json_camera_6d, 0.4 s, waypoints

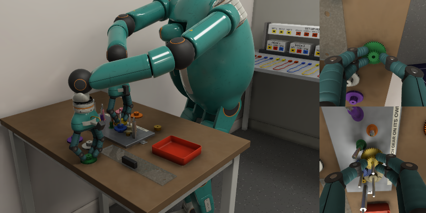R -146 41 1179, 1 93 36, 67 -27 69, 14, tips 0 -18 146, 12 13 147, -12 12 147. L -222 148 985, 1 94 35, -67 27 -69, 19, tips 0 20 145, 12 -16 146, -12 -15 146. Base. Camera 506, 0 -94 -35
{"right": {"position": [-0.146, 0.041, 1.179], "rotation": [-0.745, -0.233, 0.625, 0.667, -0.271, 0.693], "gripper": 0.014, "thumb": [0.000, -0.018, 0.146], "index": [0.012, 0.013, 0.147], "middle": [-0.012, 0.012, 0.147]}, "left": {"position": [-0.222, 0.148, 0.985], "rotation": [0.740, 0.230, -0.632, -0.672, 0.266, -0.691], "gripper": 0.019, "thumb": [0.000, 0.020, 0.145], "index": [0.012, -0.016, 0.146], "middle": [-0.012, -0.015, 0.146]}, "base": [0.000, 0.000, 0.000]}

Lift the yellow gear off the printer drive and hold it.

{"right": {"position": [-0.147, 0.033, 1.176], "rotation": [-0.750, -0.230, 0.620, 0.661, -0.275, 0.698], "gripper": 0.000, "thumb": [0.000, -0.009, 0.142], "index": [0.012, 0.005, 0.145], "middle": [-0.012, 0.006, 0.144]}, "left": {"position": [-0.222, 0.145, 0.983], "rotation": [0.740, 0.230, -0.631, -0.672, 0.270, -0.690], "gripper": 0.021, "thumb": [0.000, 0.023, 0.146], "index": [0.012, -0.017, 0.146], "middle": [-0.012, -0.015, 0.146]}, "base": [0.000, 0.000, 0.000]}
